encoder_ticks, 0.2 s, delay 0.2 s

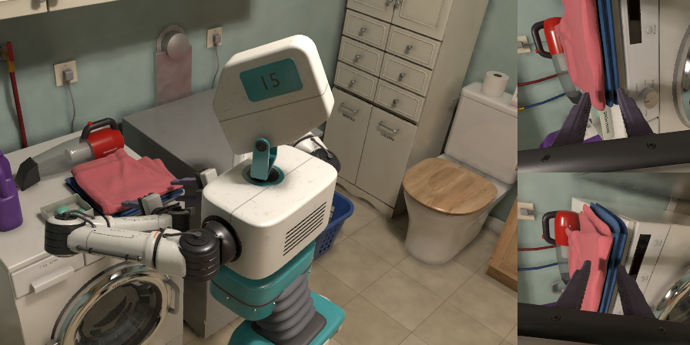R joints 115 12 -140 141 -160 93 59, 462 -103 911, 91 6 -42, -42 5 -91, 43. L joints 87 30 -113 136 7 -94 19, 485 75 910, 90 -11 -42, -42 5 -91, 45. Torso joints 302. Base. Camera -542 889 1937, 48 -68 -56, -78 -62 8
3355,2182,456,3657,227,3102,2718,43,3039,2391,762,3594,2133,974,2261,45,302,0,0,2048

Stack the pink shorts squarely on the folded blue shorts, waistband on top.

3355,2183,456,3656,226,3101,2717,43,3039,2391,762,3594,2133,975,2261,45,302,-78,0,2048
